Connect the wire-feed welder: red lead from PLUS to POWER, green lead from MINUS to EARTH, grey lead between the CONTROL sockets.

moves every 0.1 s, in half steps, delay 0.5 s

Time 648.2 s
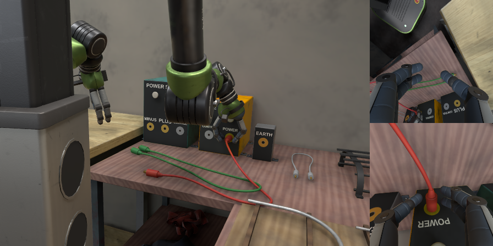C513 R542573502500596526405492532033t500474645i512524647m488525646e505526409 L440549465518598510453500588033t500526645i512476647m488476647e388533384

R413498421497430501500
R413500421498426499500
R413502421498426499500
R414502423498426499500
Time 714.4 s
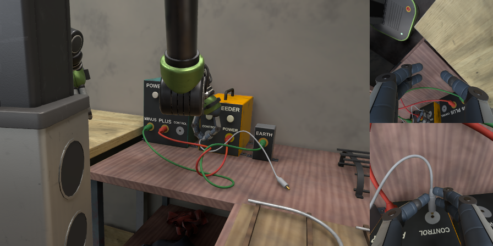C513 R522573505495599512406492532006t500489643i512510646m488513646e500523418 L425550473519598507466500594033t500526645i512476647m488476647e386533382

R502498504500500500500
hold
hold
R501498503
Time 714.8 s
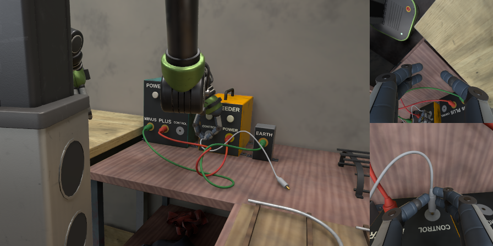C513 R523573507495599512405492530006t500489643i512510646m488513646e500522420 L425550473519598507466500594033t500526645i512476647m488476647e386533382

hold
R503498507
R506498513
R508498517
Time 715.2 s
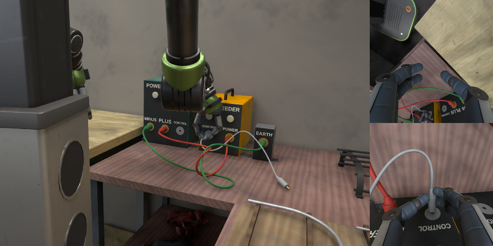C513 R523573507495599511405492530006t500489643i512510646m488513646e501522421 L425550473519598507466500594033t500526645i512476647m488476647e386533382

R507498519
R508496521
R508496524
R509496523 L502500501
hold
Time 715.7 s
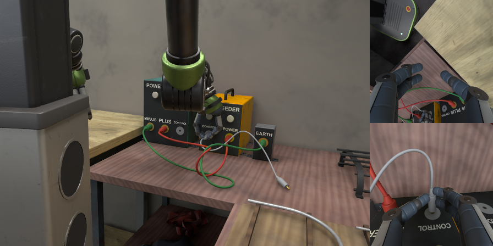C513 R523573508495599511405492530006t500489643i512510646m488513646e501521422 L425550473519598507466500594033t500526645i512476647m488476647e387533382

hold
hold
R502498504
R498498492
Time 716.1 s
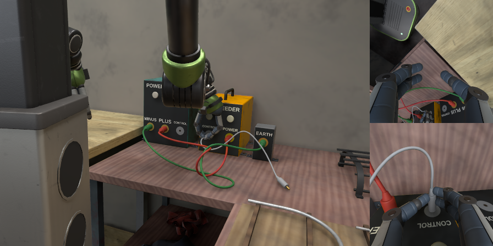C513 R524573510495599510405492530006t500489643i512511646m488513646e501520424 L424549473519598508466499594033t500526645i512476647m488476647e387533382

hold
R498500492
hold
hold
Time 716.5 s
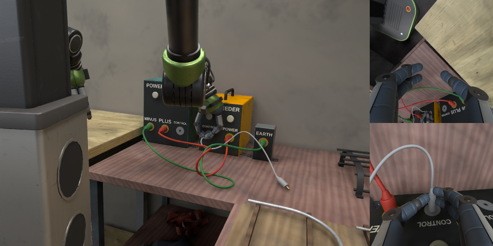C513 R524573510494599510405492530006t500489643i512511646m488513646e501519425 L424549473519598508466499594033t500526645i512476647m488476647e387533383

hold
hold
Rt500519490i500485492m500483491
Rt500502499i500499498m500497498
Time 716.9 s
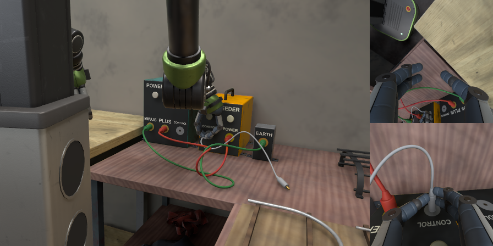C513 R524573510495599511405492530006t500489643i512511646m488513646e501521423 L425550474519598507466500594033t500526645i512476647m488476647e387533383

Rt500490502i500510500m500507500
Rt500488503i500511501m500509500
Rt500487502i500511501m500509500
Rt500494501i500505501m500505500
R498498499m500501500
